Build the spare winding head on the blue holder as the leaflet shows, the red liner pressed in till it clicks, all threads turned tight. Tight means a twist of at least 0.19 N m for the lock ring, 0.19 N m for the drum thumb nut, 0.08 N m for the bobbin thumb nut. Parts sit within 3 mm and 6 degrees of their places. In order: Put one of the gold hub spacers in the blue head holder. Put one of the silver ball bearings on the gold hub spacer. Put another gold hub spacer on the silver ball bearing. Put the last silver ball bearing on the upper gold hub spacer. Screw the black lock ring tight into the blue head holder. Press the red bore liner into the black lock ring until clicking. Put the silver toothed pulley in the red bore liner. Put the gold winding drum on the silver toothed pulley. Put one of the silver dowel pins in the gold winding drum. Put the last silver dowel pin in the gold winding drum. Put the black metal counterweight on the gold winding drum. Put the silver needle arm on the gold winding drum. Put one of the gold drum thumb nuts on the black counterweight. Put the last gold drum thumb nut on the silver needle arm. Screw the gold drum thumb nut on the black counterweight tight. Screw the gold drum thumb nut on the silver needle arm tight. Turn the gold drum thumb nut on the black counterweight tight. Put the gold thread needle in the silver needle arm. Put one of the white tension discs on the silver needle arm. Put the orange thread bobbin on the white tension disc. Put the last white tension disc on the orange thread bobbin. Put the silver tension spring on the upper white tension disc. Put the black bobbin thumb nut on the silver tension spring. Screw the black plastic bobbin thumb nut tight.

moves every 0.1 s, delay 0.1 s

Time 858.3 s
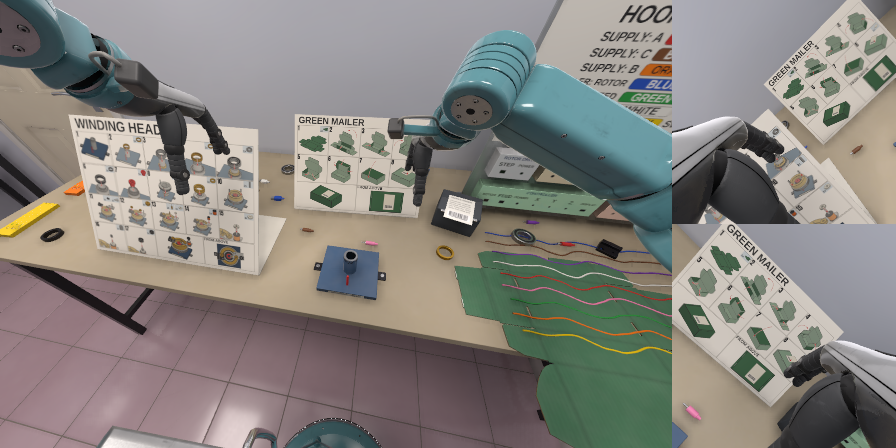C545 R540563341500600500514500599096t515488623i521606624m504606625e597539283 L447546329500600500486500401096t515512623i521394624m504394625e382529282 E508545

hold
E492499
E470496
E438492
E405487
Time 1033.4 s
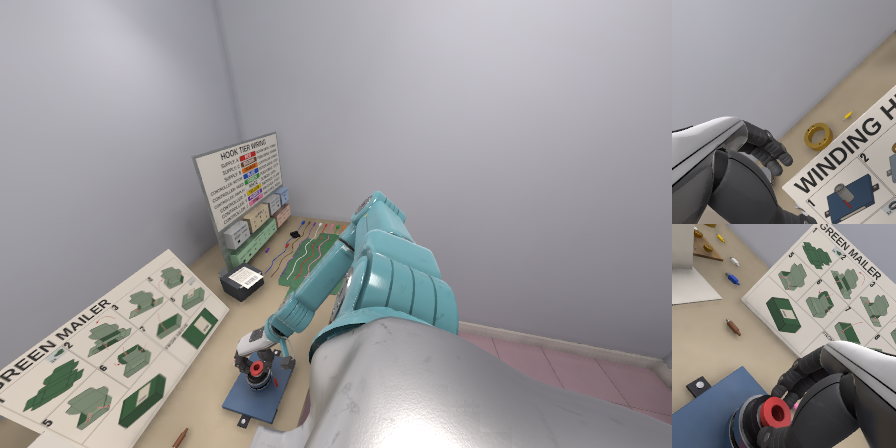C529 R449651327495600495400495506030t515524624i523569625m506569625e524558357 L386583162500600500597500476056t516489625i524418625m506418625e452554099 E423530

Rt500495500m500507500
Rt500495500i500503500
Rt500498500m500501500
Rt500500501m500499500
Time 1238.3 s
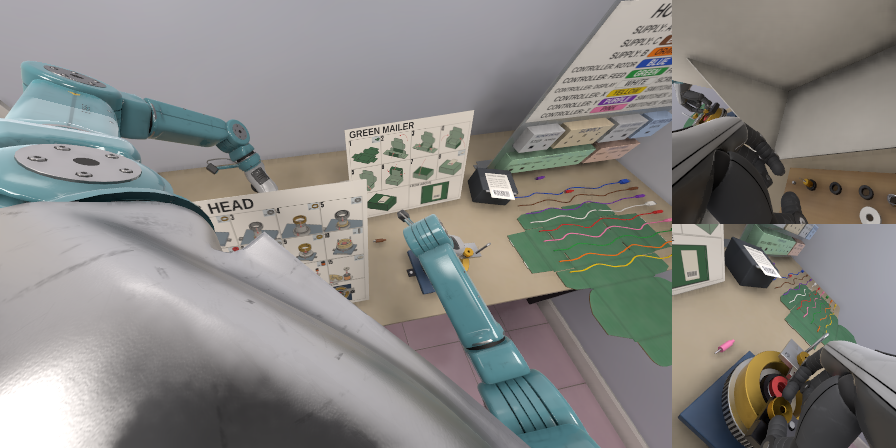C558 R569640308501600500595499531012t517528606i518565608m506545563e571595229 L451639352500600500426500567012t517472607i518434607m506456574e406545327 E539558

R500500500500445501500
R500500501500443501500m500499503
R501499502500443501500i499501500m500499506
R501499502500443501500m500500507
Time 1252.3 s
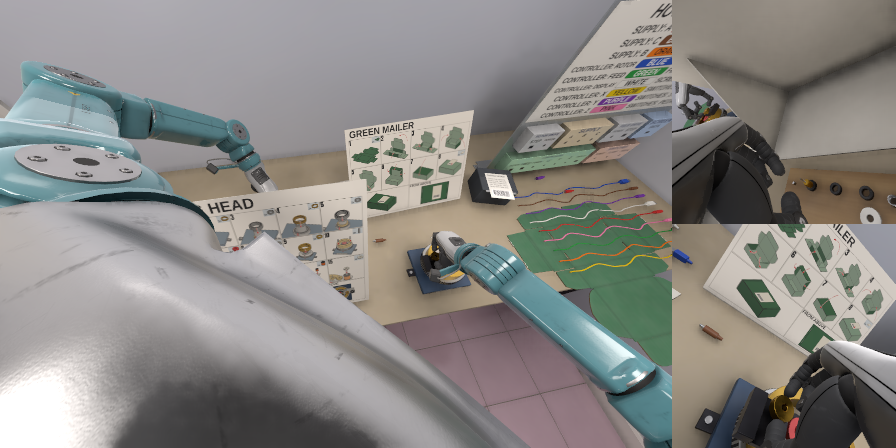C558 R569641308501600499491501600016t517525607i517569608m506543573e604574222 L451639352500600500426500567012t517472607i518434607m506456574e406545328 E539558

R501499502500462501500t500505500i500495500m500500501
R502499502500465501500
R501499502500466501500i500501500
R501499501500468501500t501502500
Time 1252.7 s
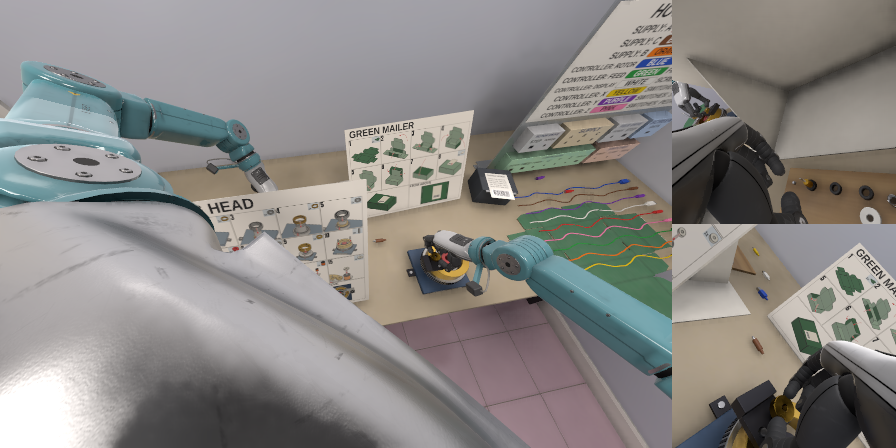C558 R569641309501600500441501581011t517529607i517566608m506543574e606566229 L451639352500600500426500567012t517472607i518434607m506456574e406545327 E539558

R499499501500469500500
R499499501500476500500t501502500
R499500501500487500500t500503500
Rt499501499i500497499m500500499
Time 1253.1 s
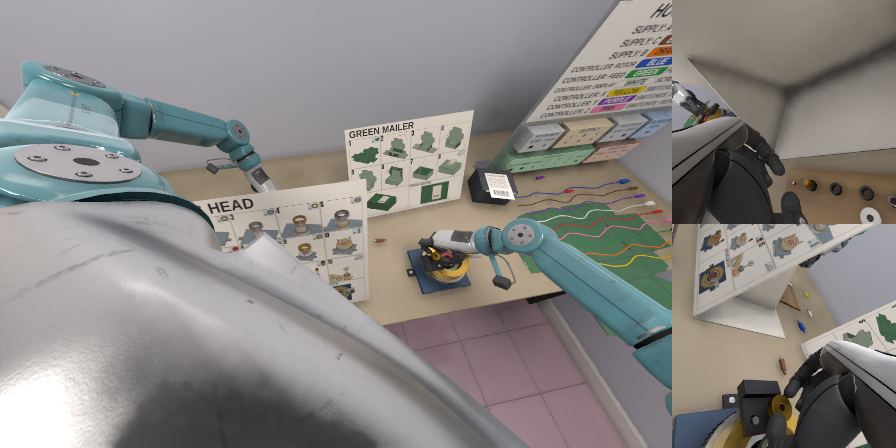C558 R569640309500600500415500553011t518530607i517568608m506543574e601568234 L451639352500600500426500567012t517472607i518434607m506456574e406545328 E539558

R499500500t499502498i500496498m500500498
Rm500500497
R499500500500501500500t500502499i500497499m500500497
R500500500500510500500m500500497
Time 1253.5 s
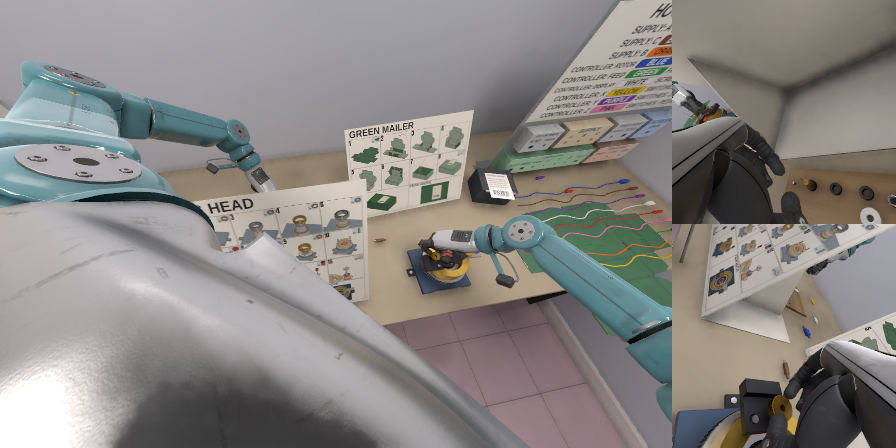C558 R569640309500600500414500552010t517530606i518566607m506543572e601568234 L451639352500600500426500567012t517472607i518434607m506456574e406545328 E539558

R501501500500522500500e512493489
R501501500500530500500t501503499m500500498
R501501499500533500500e512496484
R500501499500533501500i500498500e505512481
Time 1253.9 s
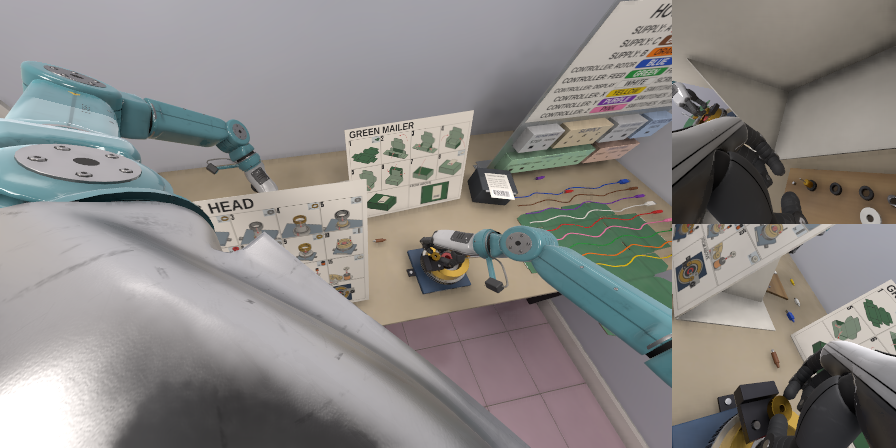C558 R569640309501600500435501576009t517530606i518565607m506543569e606565229 L451639352500600500426500567012t517472607i518434607m506456574e407545328 E539558

R499501499500535501500
R499501499500539500500e492528482
R499501499500541500500
R500501499500547500500t501504499i500497500
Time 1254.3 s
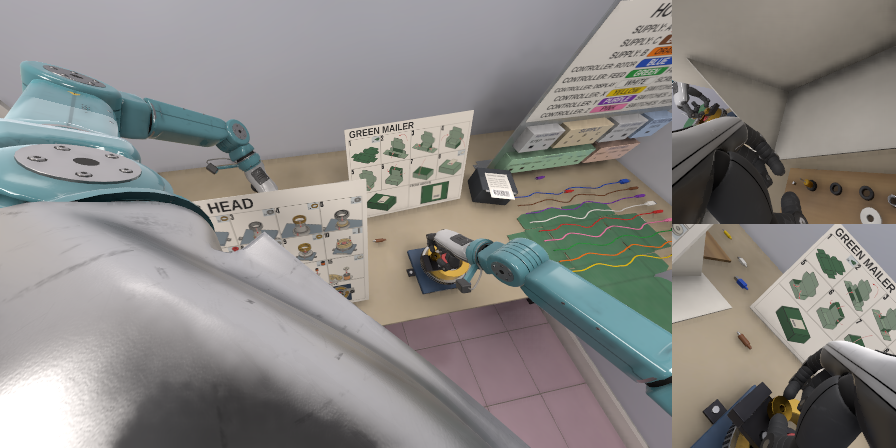C558 R569640309500600499482501598009t517530606i518565607m506543569e603575221 L451639352500600500426500567012t517472607i518434607m506456574e406545328 E539558

R500501499500553500500t501505498i500496499m500500499
R500501499500557499500t501506498m500501498e463530511
R500501499500558499500i501495498e460521522
R500501500500558499500t501507497m500501498
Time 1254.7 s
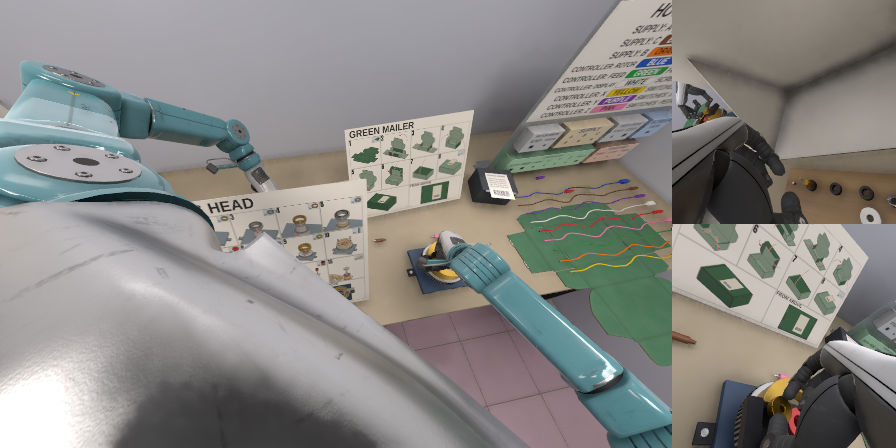C558 R569640309500600500555500584010t517530606i517565607m506544567e590587225 L451639352500600500426500567012t517472607i518434607m506456574e406545328 E539558

R500501500499557500500e454510531
R500501499499548500500t501503499i500498499
R500501499499536499500t501500500i500501500m500500501
R500501499499513499500t500499500
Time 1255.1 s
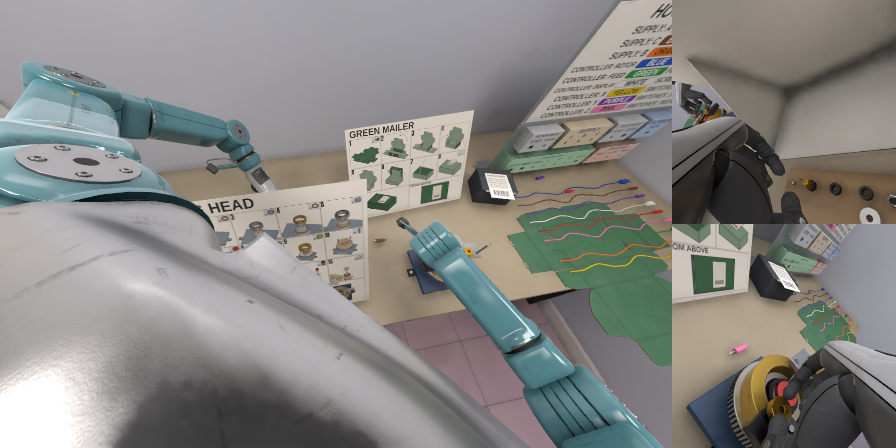C558 R569640309500600501597500525010t517530606i518565607m506545566e574590236 L451639352500600500426500567012t517472607i518434607m506456574e407545328 E539558

R500501499499488500500t500498500i499503500
R501501499499466500500t499497500i499504500e531497481
R501501500500451500500t500496500i500503500m500499501
R501500500500444500500m500499504
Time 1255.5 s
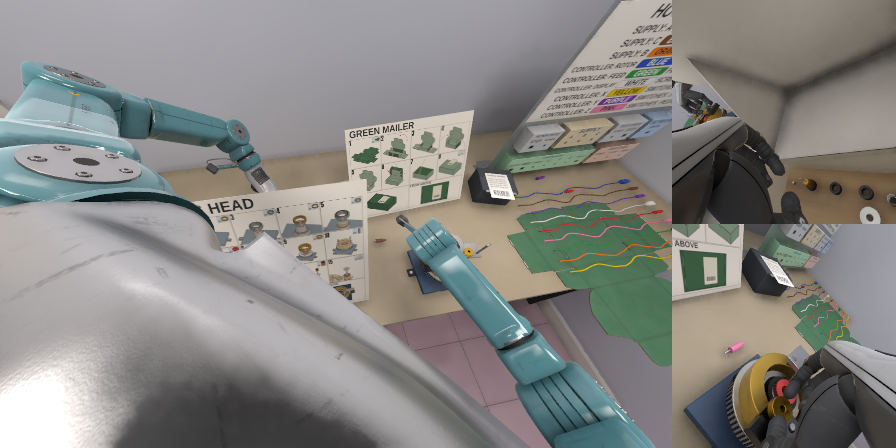C558 R569640309500600500588500548014t517527606i517568607m506545567e583589230 L451639352500600500426500567012t517472607i518434607m506456574e406545328 E539558

R500500500499443500500m500499505e546481474
R500500500500443500500m500500505
R500500500500443501500
R501499500500448501500m500500502e530466499
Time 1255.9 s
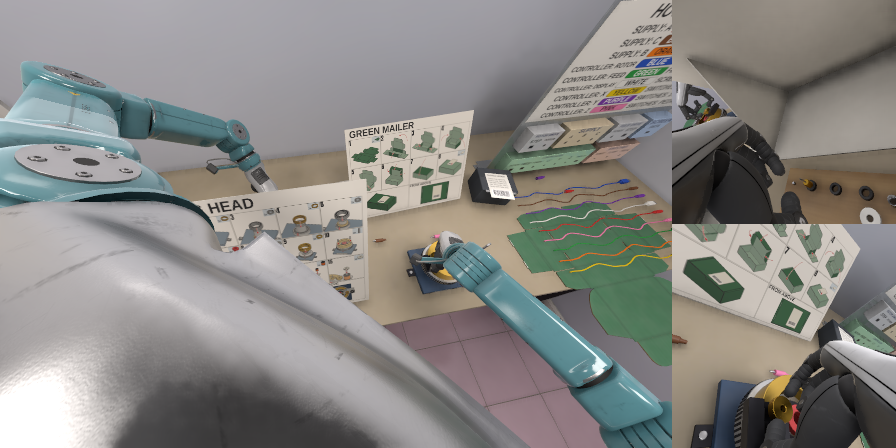C558 R569641309501600500525500597016t517525606i518569607m506544572e600580221 L451639352500600500426500567012t517472607i518434607m506456574e406545328 E539558

R501499501500454501500
R501499501500459501500t501503500i500498500
R501499502500463501500t501505500i500496500
R502499502500465501500i500496501
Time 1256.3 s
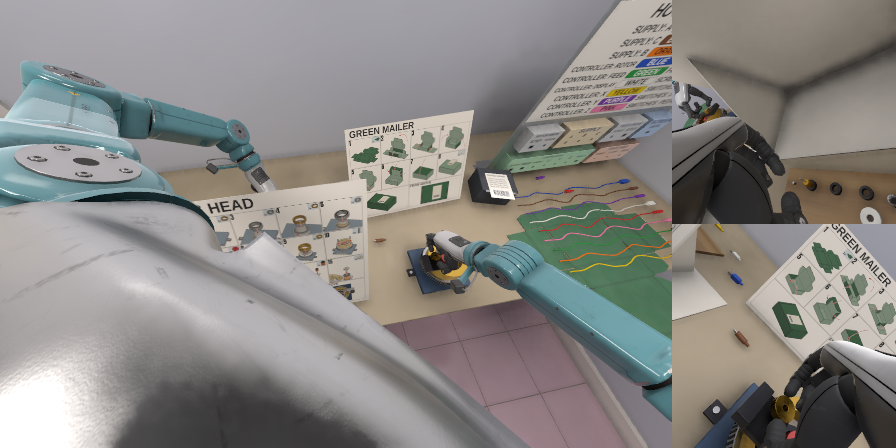C558 R569641308501600500460501592015t517526606i518568607m506543574e607566226 L451639352500600500426500567012t517472607i518434607m506456574e406545328 E539558

R501499502500466501500t500503500i500500501
R500499501500468500500t500502500i500501500
R499500500500470500500
R499500500500485500500t499499499i500496498
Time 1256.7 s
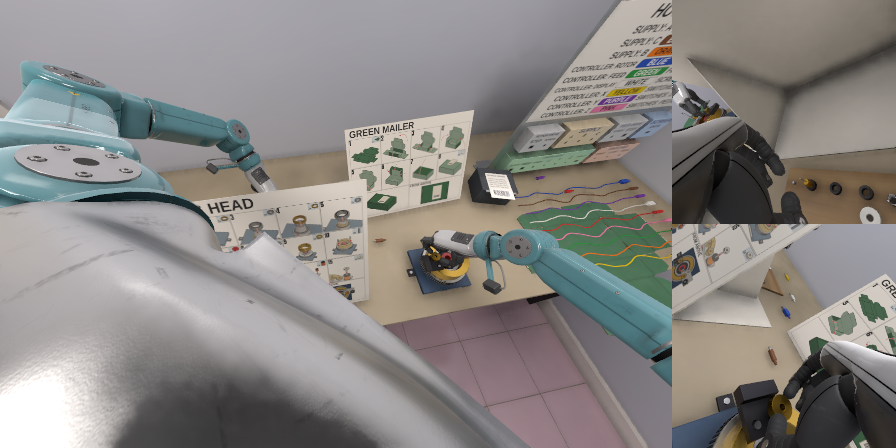C558 R569640309501600500423500564010t518530607i517567608m506543574e603566232 L451639352500600500426500567012t517472607i518434607m506456574e406545328 E539558

R500500501500508500500t500500499i501495499m500500498
R501500500500525500500i501495499m500500497
R501500499500532500500t500502499m500500497
R500501498500533500500i500496499m500500497e507505484
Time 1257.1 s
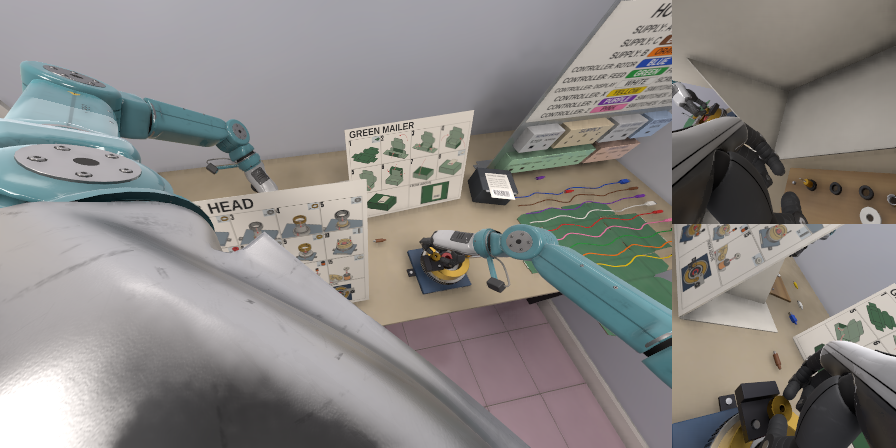C558 R569640309501600500433500574010t517529606i518565607m506543572e606564229 L451639352500600500426500567012t517472607i518434607m506456574e406545328 E539558

R500501498500534501500e500521479
R500501498500538501500t501503499i501495498m500500498
R500501499500540500500t501504499i501494498m500500498
R500501499500545499500m500501498
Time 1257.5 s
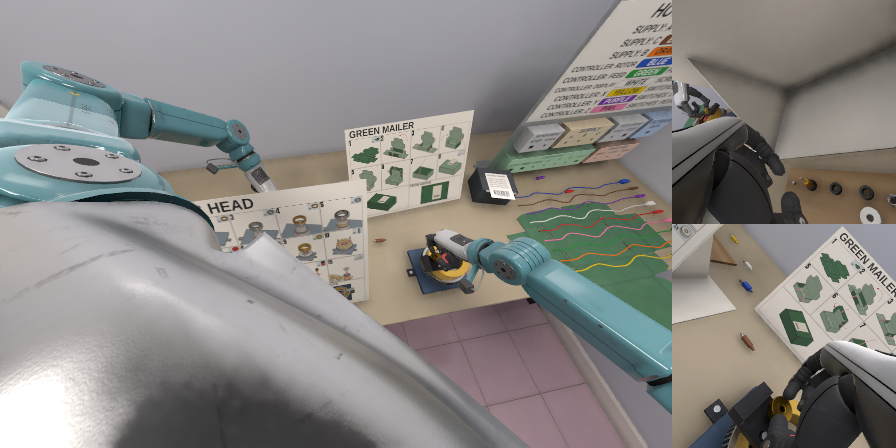C558 R569640309500600499478501598009t517530606i518565608m506543569e604574222 L451639352500600500426500567012t517472607i518434607m506456574e406545328 E539558

R500501499500551499500t501505498i501493497m500501498
R500501499501556499500t501506498m500501498
R500501499501558499500i501492497m500500498e460526517
R500501499500558500500e459516526
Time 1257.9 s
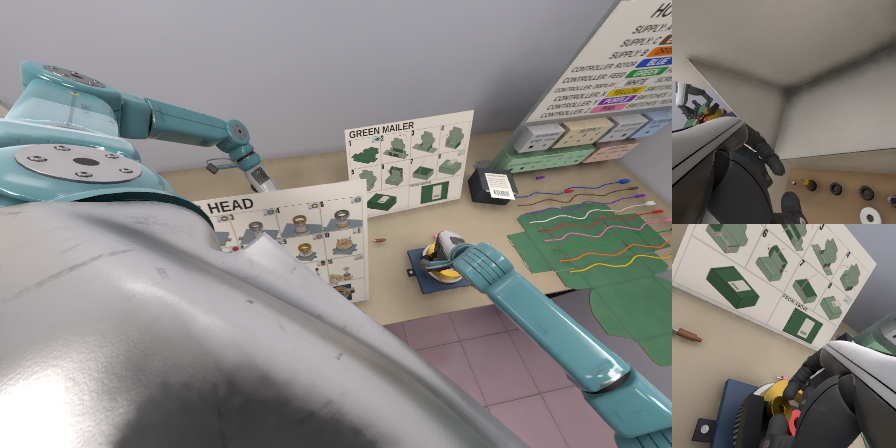C558 R569640309500600500550500587010t517530606i518565608m506545567e591587224 L451639352500600500426500567012t517472607i518434607m506456574e406545328 E539558

R499501500500558500500t501508497i501491496m500500498
R499501499500551499500t501504498i501496498m500500499
R499501499499540499500t500501500i500501500m500500501e465502524
R499501499499520499500t500499500
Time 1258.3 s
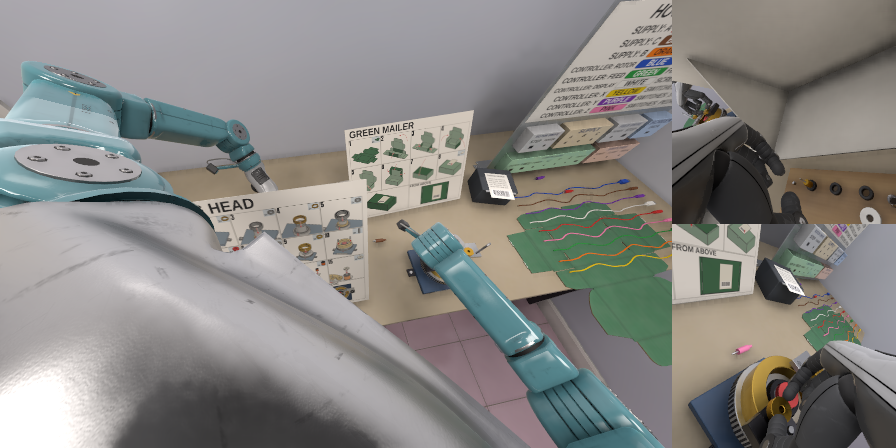C558 R569640309499600501596500529010t518529606i518564608m506544565e574590235 L451639352500600500426500567012t517472607i518434607m506456574e407545328 E539558

R500501499500495499500t500498500i500502500
R501501500500472499500t500497500i500503500
R501500500500455500500t500496500i500504500e539494476
R501500500500446500500m500500502
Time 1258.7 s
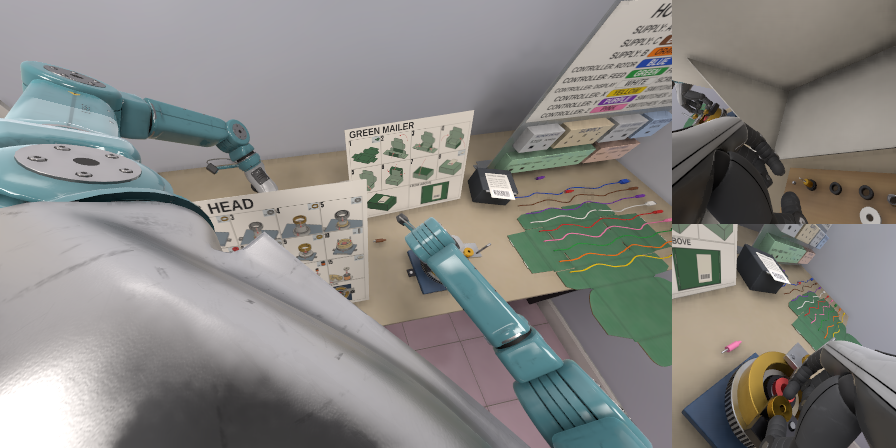C558 R569641309500600500590500543013t517527606i518567608m506544566e582589231 L451639352500600500426500567012t517472607i518434607m506456574e406545328 E539558

R501500500500443500500m500499504
R500500501500443501500m500500505e543477479
R500499501499443501500m500500505
R500499500500446501500i499500500m500500504
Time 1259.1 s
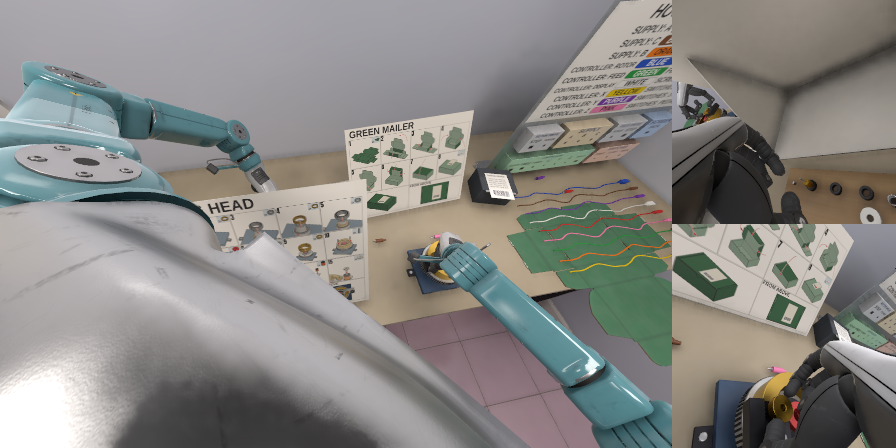C558 R569641309501600500530500595017t517525606i518569608m506544570e599580222 L451639352500600500426500567012t517472607i518434607m506456574e406545328 E539558

R501499501500452501500
R501499501500458501500t500501500i500499500m500500502
R501498502500462501500t500505500i501495500
R501499502500465501500
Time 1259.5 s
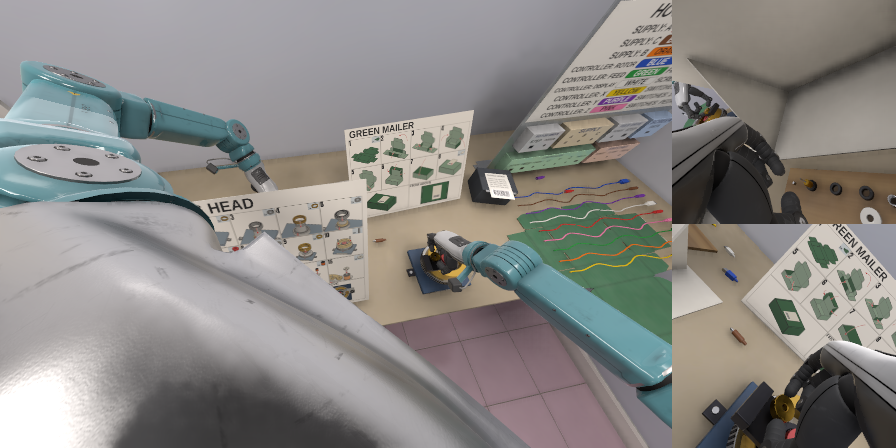C558 R569641308501600499464501593016t517525606i517569608m506544574e606568225 L451639352500600500426500567012t517472607i518434607m506456574e406545328 E539558

R501499503500466501500i500497500
R501499502500467501500t500502500i500501499
R499499500500469500500
R499500500501479500500t500502500i500501500
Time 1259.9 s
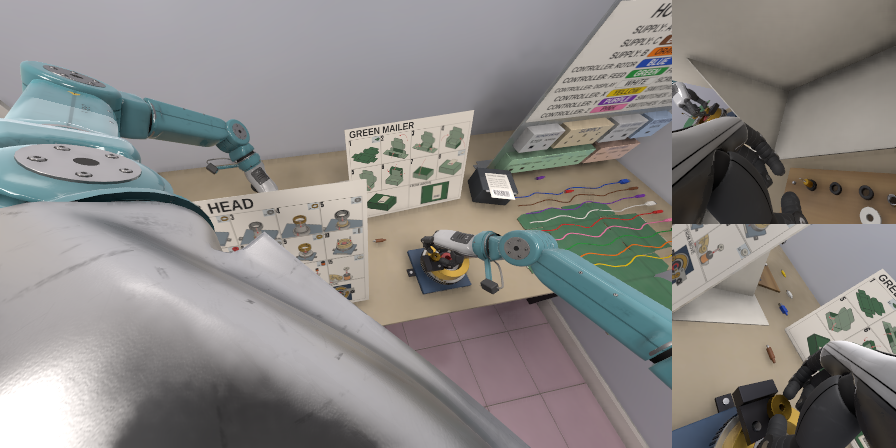C558 R569640309500600499425501566010t517530606i517567608m506544574e603567232 L451639352500600500426500567012t517472607i518434607m506456574e406545328 E539558

R500500500501501500500t500502500e501498500
R500501500500521500500t500499500i500499500e510492492
R500500499500530500500t500501499i500496499m500500498
R499500499500533501500m500500497e509501485
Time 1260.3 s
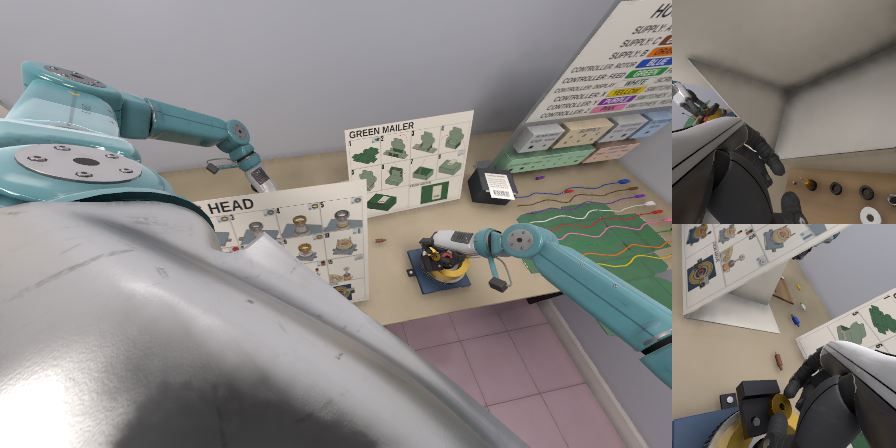C558 R569641309501600500430501572010t517530606i517567608m506544574e605565230 L451639352500600500426500567012t517472607i518434607m506456574e406545328 E539558

R499500499500534501500t501503499e502517480
R499500499500537501500m500500497
R500501499500540500500i500497499m500500497
R500501500500543500500t501504499
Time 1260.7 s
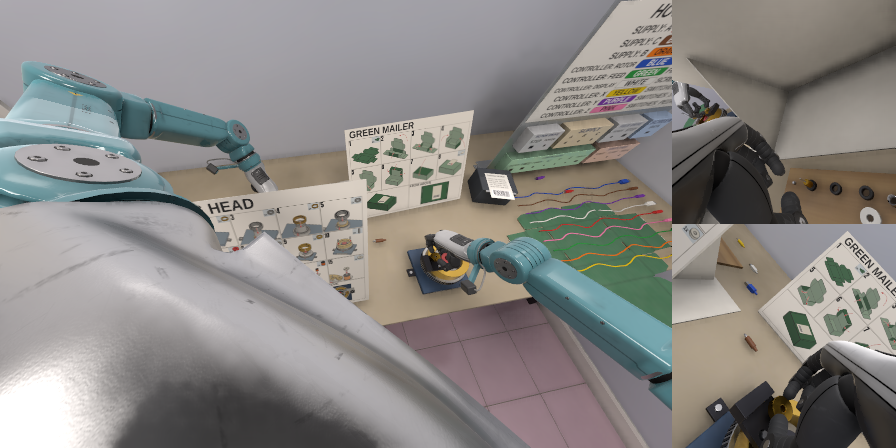C558 R569641309500600499474501596010t517530606i517565607m506544571e605573222 L451639352500600500426500567012t517472607i518434607m506456574e406545328 E539558

R500501500500549499500i501496499m500500498
R500501499500555499500t501505498m500500498
R500501499500558500500e461529514
R500501499500558500500t501507497i500495498m500500498e460519524
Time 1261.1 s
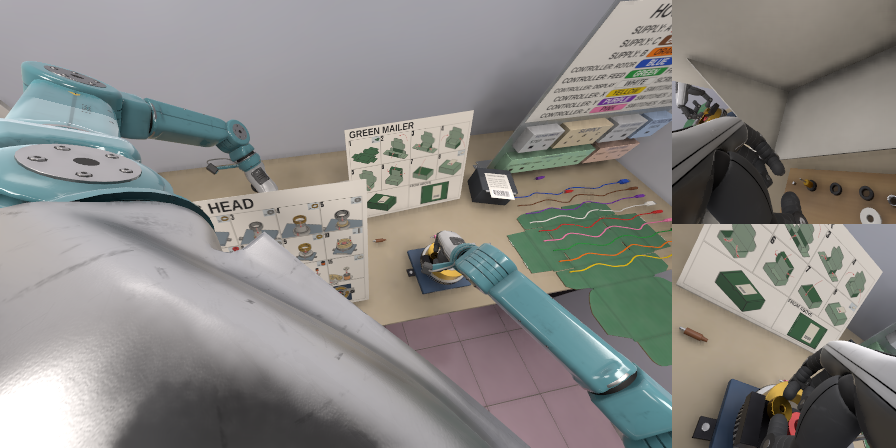C558 R569640309500600500544500590009t517530607i518565607m507544568e592586224 L451639352500600500426500567012t517472607i518434607m506456574e406545328 E539558

R500501500500558499500
R500501499499554499500t501505498i501496499e455508531
R499501499499544499500t500502500i500499500m500500501
R499501499499531499500t500499500i500501500
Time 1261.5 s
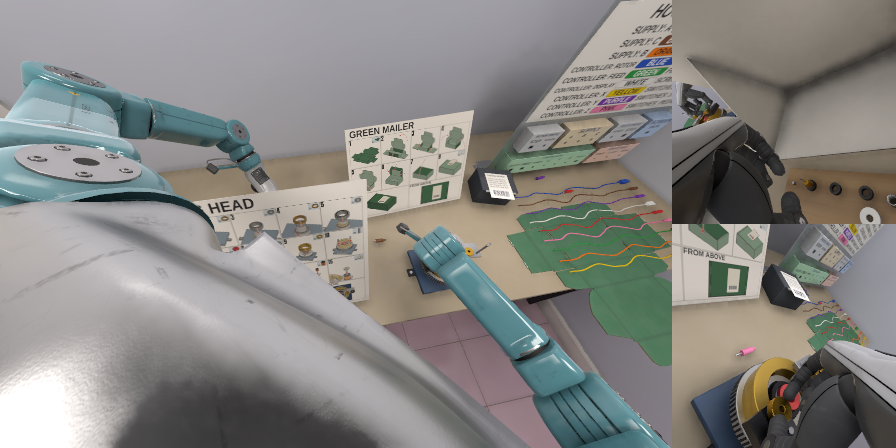C558 R569640309500600501595500532010t517530607i518564607m507544566e575590235 L451639352500600500426500567012t517472607i518434607m506456574e407545328 E539558

R500501499499516500500t500498500i500502500
R500501499t500497501i500503500
Rt500497500i500504500
Rt500497500i500502500
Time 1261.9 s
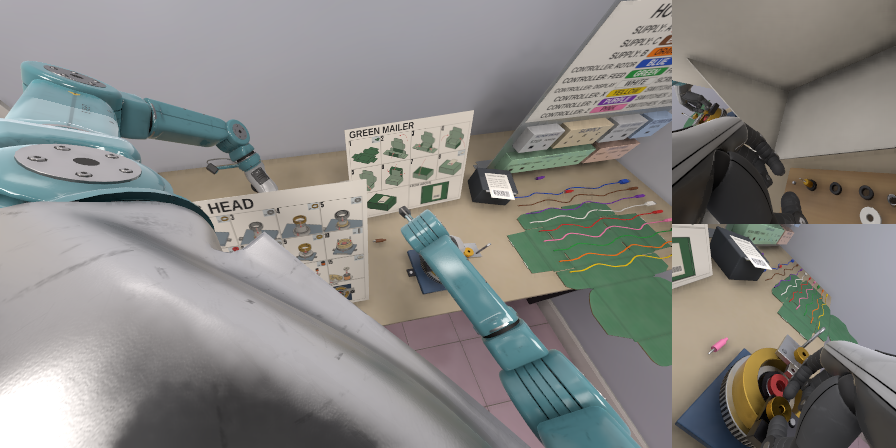C558 R569641308500600500599500512013t517528607i518567607m507544568e572590237 L451639352500600500426500567012t517472607i518434607m506456574e406545328 E539558

Rm500500503
Ri499501500m500500505
Rm500500505
R499500501m500500504
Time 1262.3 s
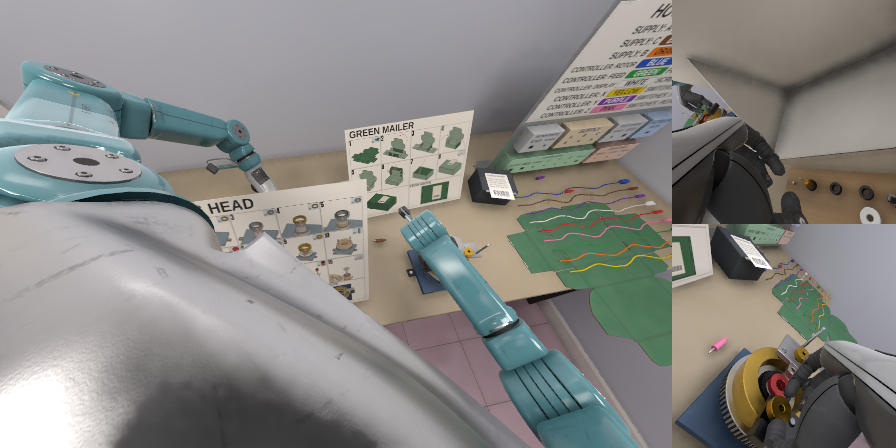C558 R569641308500600500599500512016t517525607i517569607m507544571e571590237 L451639352500600500426500567012t517472607i518434607m506456574e406545328 E539558

hold
hold
hold
R500500499500488500500
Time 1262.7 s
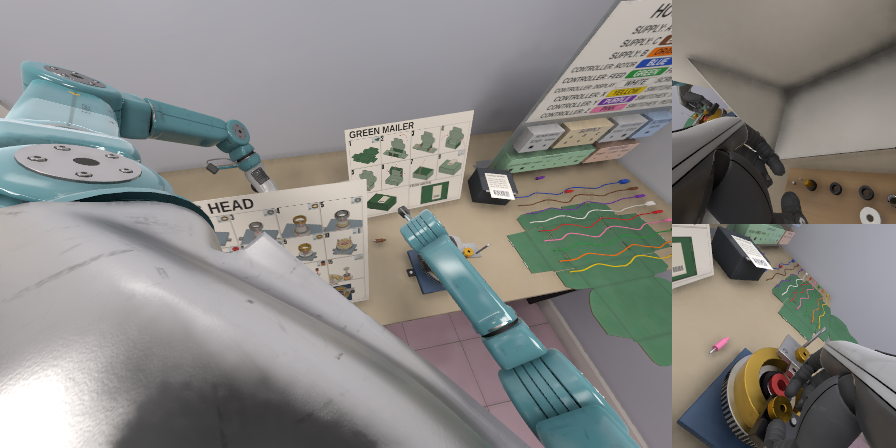C558 R569641309500600500599500512016t517525607i517569607m507544574e571590238 L451639352500600500426500567012t517472607i518434607m506456574e406545328 E539558

R500500500500475500500
R501500500500461500500e536497478
R502500501500450500500
R502500500500444500500
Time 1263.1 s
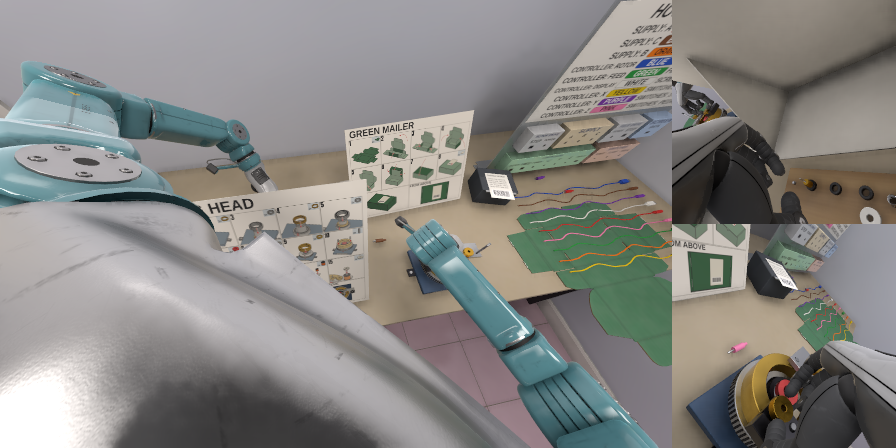C558 R569640309500600500586500552016t517525607i517569607m507544574e584588229 L451639352500600500426500567012t517472607i518434607m506456574e407545328 E539558

R501500500500443501500e545479475
R500500500500443501500
R500500501500444501500
R500500501500450501500e528467501
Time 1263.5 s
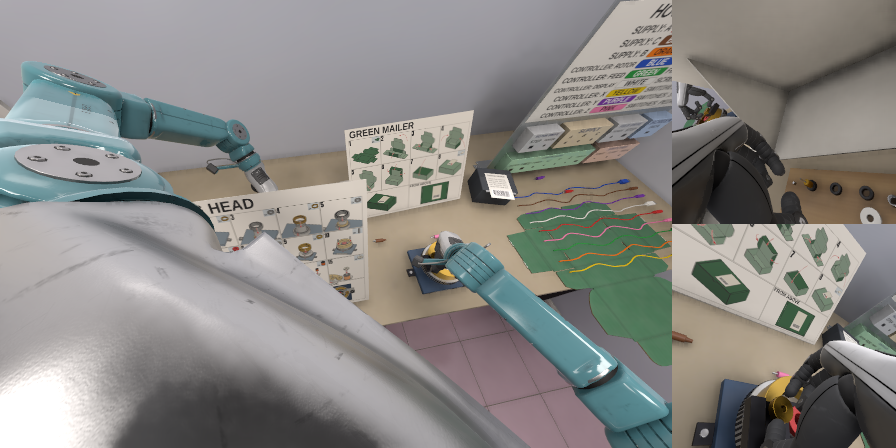C558 R569641309501600499520501598016t517525607i517569607m507544574e600579222 L451639352500600500426500567012t517472607i518434607m506456574e406545328 E539558

R501499501500456501500
R502499501500460501500t501504499i501496500
R502498502500463501500t501505499i501495500
R502498502500466501500t501505500
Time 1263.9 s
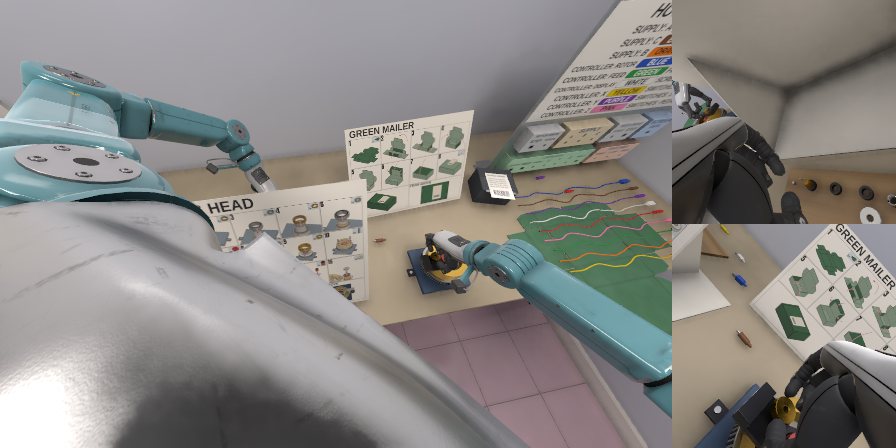C558 R569641309501600499458501591014t517527606i517568607m507544574e607566227 L451639352500600500426500567012t517472607i518434607m506456574e406545328 E539558

R501499502500467501500i500495500
R500500501500468501500i499500500
R499500501500471501500t499497500i500499500
R499501500500489500500t499501498i501496498m500500499
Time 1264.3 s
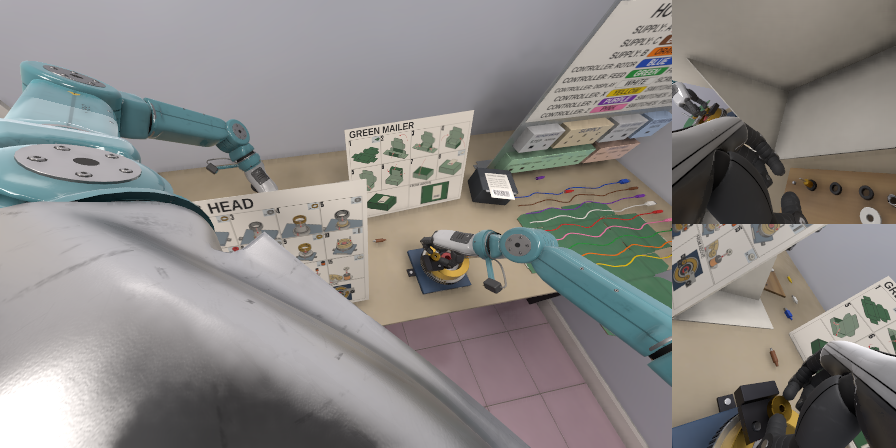C558 R569640309500600500422500562010t518530607i517565608m507544574e602567233 L451639352500600500426500567012t517472607i518434607m506456574e406545328 E539558

R500501500500512499500t499502498i501495498m500500497
R501500499500527499500t500502499i500497499
R501500499501532500500t501503499i501496499m500500497e512494486
R500500499501534501500t501503499i501495499m500500497e507507481
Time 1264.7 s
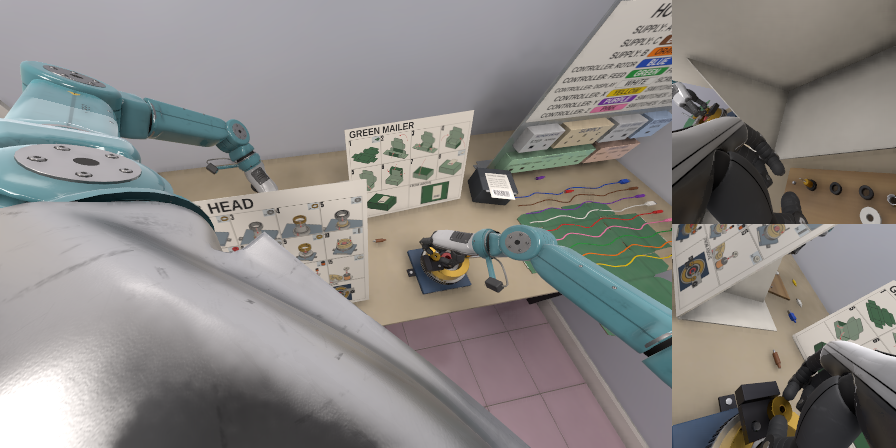C558 R569641309501600499434501575010t517529606i518564607m507544571e606565229 L451639352500600500426500567012t517472607i518434607m506456574e406545328 E539558

R499501499500536501500t501504498i501494498m500500497e500521479
R499501498500538500500t501505498m500500497
R499501499500540500500i501493498m500500497
R499501499501546500500t501506497i501492497
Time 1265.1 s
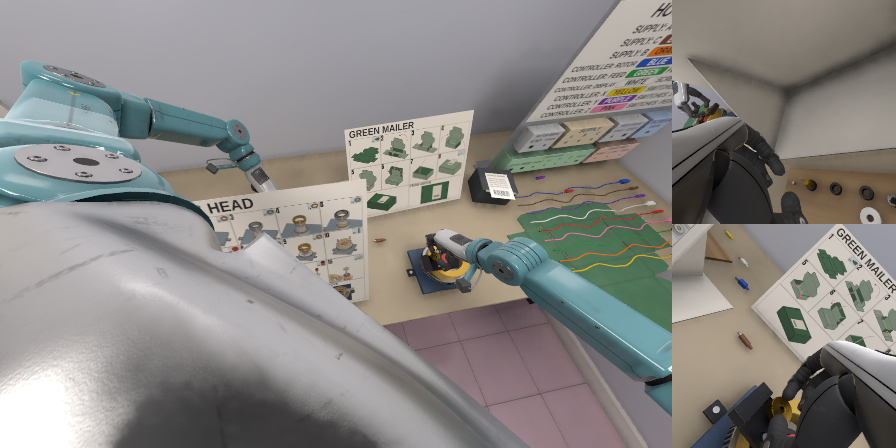C558 R569640309500600499481501598010t517529606i518564608m507544568e604574222 L451639352500600500426500567012t517472607i518434607m506456574e406545327 E539558

R499501499501552500500m500500498
R499501499500556500500t502507497i501491496m500501498e463530509
R499501499500558499500e460522521
R499501499500558499500t502508497m500501498
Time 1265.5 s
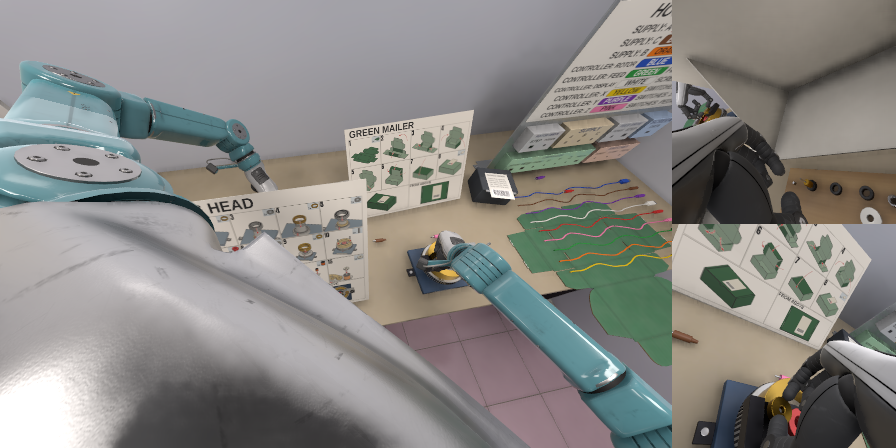C558 R569641309499600500553501585010t517529607i518564608m507545565e590587225 L451639352500600500426500567012t517472607i518434607m506456574e406545328 E539558

R499500500500557499500e454512531
R498500500499549499500t501503499i501496499
R498501499499538499500t500499500i500501500m500500501e469499524
R498501499500515500500
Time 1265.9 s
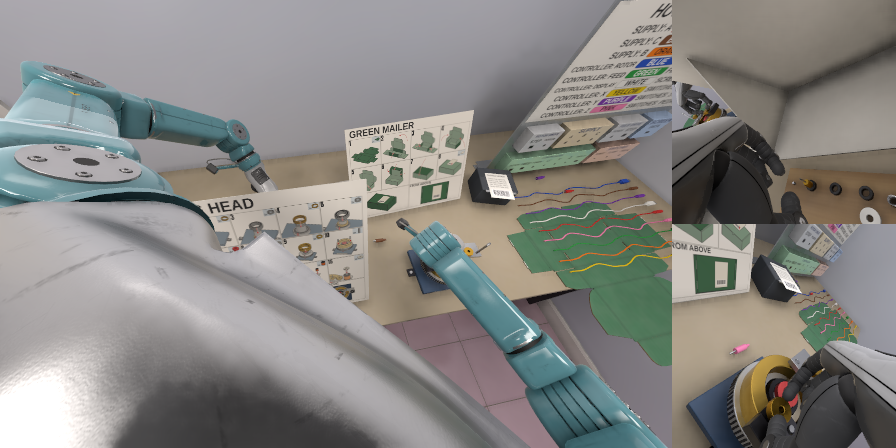C558 R569640308500600500597500526010t517529607i518564608m507545564e574589236 L451639352500600500426500567012t517472607i518434607m506456574e406545328 E539558

R499500500500490500500t500498500i500502500
R500500500500467500500t499497500i499503500e529496483
R501501500500452500500t499496500i499504500
R501501500499445500500m500499502
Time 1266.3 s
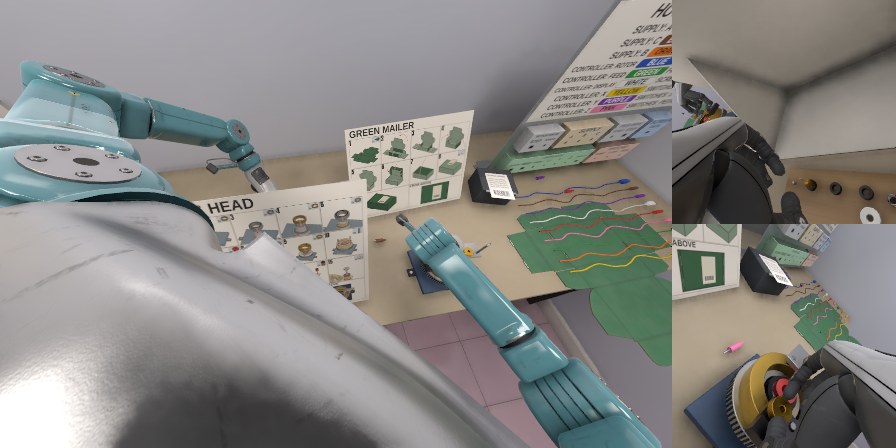C558 R569641309500600500588500547014t517527607i517567608m507545565e584588231 L451639352500600500426500567012t517472607i518434607m506456574e407545328 E539558

R501500500500443500500t500499500m500499505e545480476
R501499501500443500500m500499507
R500500501500443501500
R500499501500447501500m500500504
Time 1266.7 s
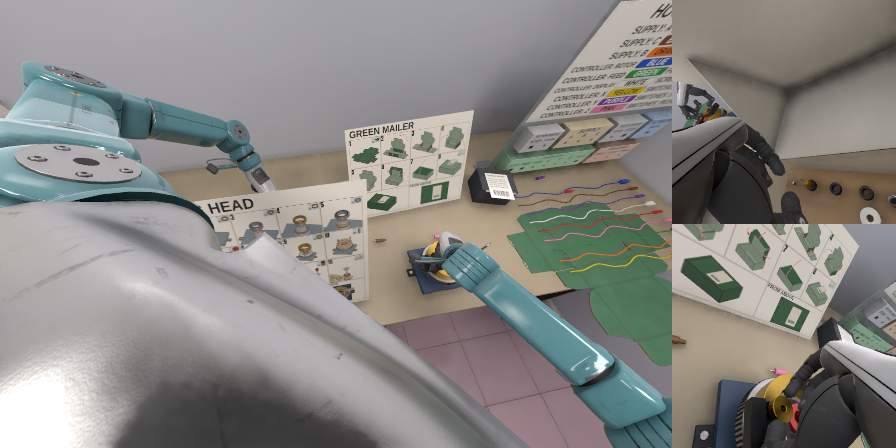C558 R569641309501600499526500596017t516525607i517569608m507544570e600578223 L451639352500600500426500567012t517472607i518434607m506456574e406545328 E539558

R501499501500454501500m500500503e522465507
R501499501500459501500t501502500i501497500
R502499502500463501500t501505500i501495500
R502498503500466501500i501495500
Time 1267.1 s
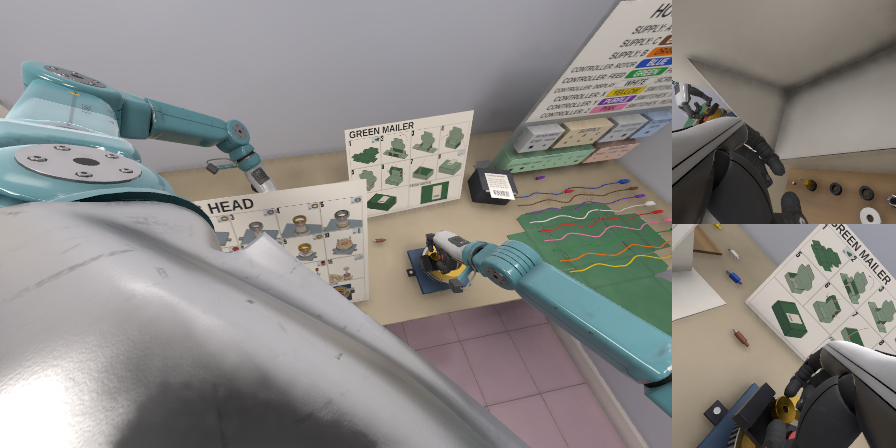C558 R569641308501600499462501592015t517526607i517568608m507544574e607565227 L451639352500600500426500567012t517472607i518434607m506456574e406545328 E539558

R502498503500468500500i500495500
R500499502500469500500i500500499
R499500501500470501500t500497499i500498499
R499500500500479501500t500500499i501496498m500500499
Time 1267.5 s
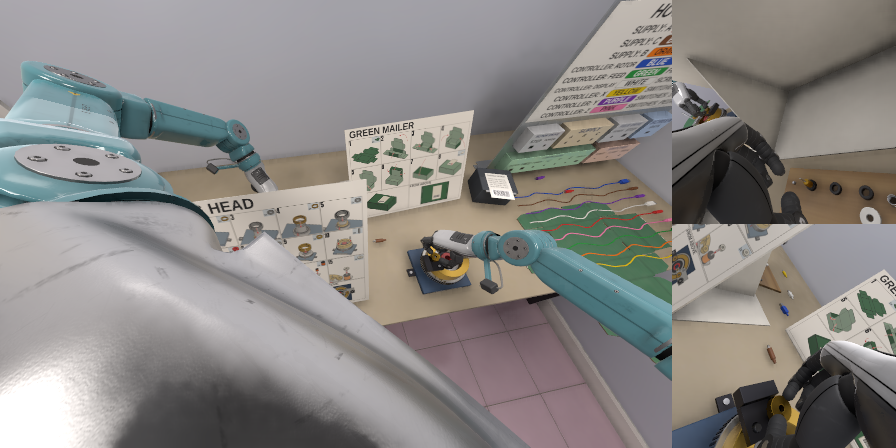C558 R569641309501600499425501566010t518529607i518565608m507544574e603565233 L451639352500600500426500567012t517472607i518434607m506456574e406545328 E539558

R500500500501501500500m500500497
R501501499500520499500t500502499i501496499
R501501498500530500500t500503499i500496499m500500497
R500501498500532501500m500500497e511494488
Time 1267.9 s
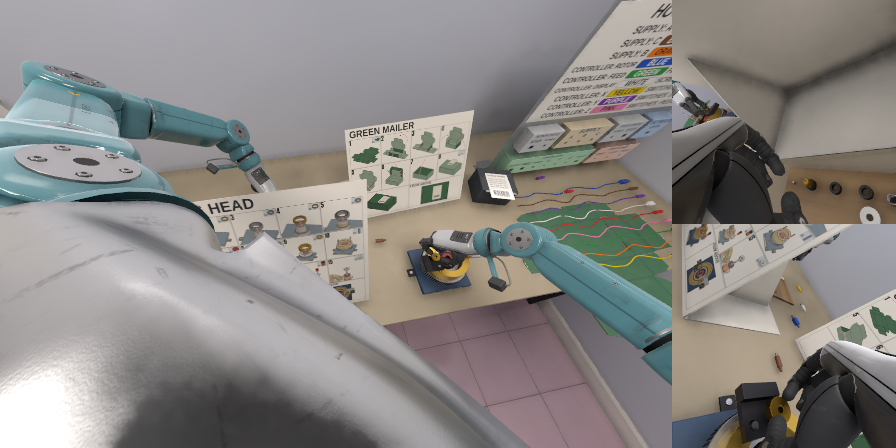C558 R569640309501600500429501571010t517528606i518564607m507544571e606564231 L451639352500600500426500567012t517472607i518434607m506456574e407545328 E539558

R499501498500532501500i500495499e505510483
R499501498500534500500t501503498i501494498m500500498
R499501499500538500500
R499501499500541500500t501504498m500500498
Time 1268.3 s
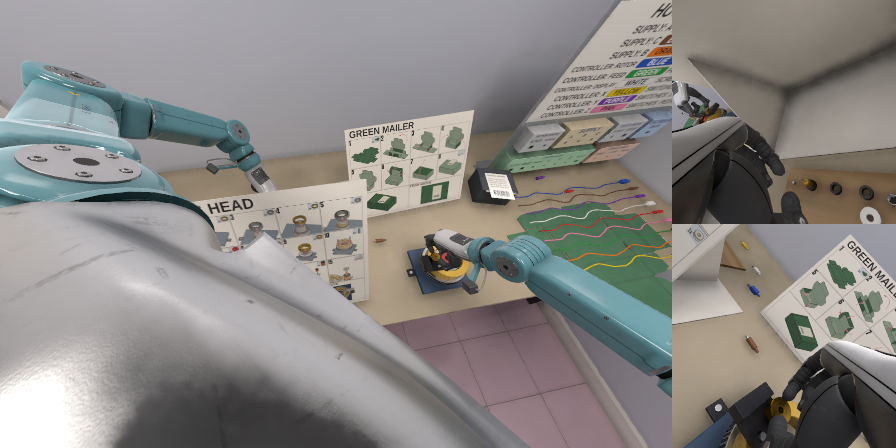C558 R569640309500600499470501595010t517529607i518564608m507544569e606570224 L451639352500600500426500567012t517472607i518434607m506456574e406545328 E539558

R499501499501546500500t501505497i501493497m500500498
R499501499501553500500
R499501499501557500500t501506497i501492497m500501498
R499501500500558499500e460523522
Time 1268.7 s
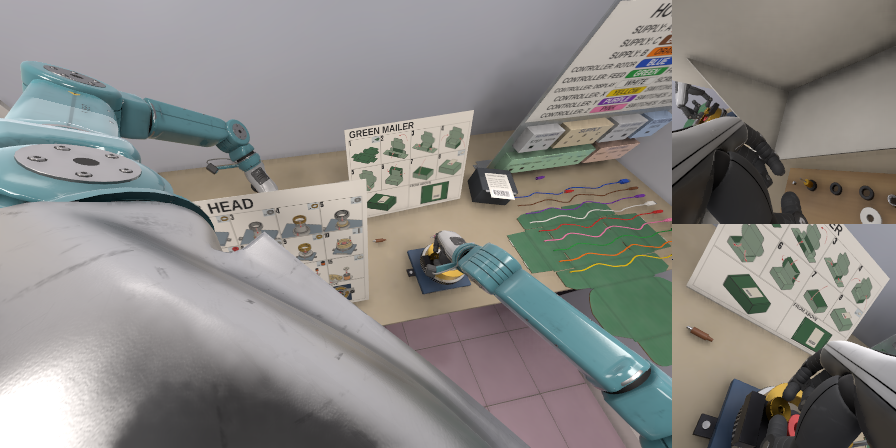C558 R569640309499600500538501592010t517529607i518564608m507544567e595584224 L451639352500600500426500567012t517472607i518434607m506456574e406545328 E539558

R498501500500558499500t501507496i502490496m500501497e458514530
R498501500500556499500t501506497i501492497m500500498
R498501500500547499500t500502499i500497499m500499500
R498501500500534499500t500499500i500501500m500500502
